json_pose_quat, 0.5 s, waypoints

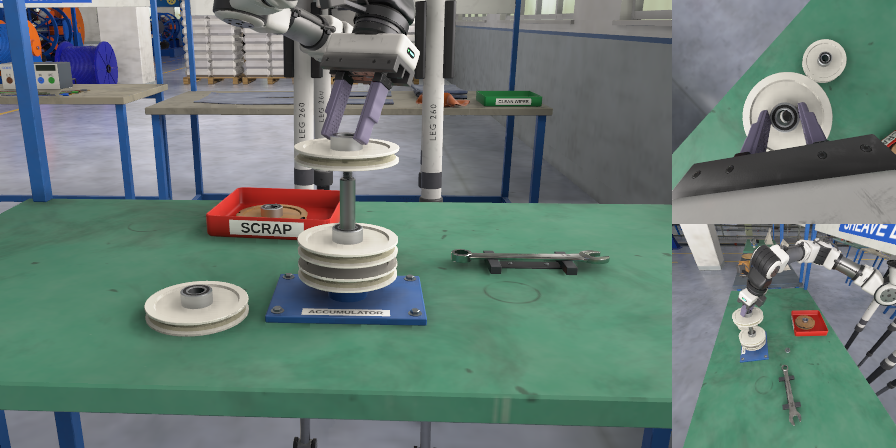R 873 43 228, 44 -25 -86, -50 -87 0, 39. Base. Camera 1656 139 358, -94 -13 -30, -14 99 -1
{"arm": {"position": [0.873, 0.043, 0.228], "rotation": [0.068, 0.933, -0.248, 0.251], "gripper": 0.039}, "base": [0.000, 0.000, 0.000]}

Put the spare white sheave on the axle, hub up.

{"arm": {"position": [0.872, 0.044, 0.195], "gripper": 0.029}}
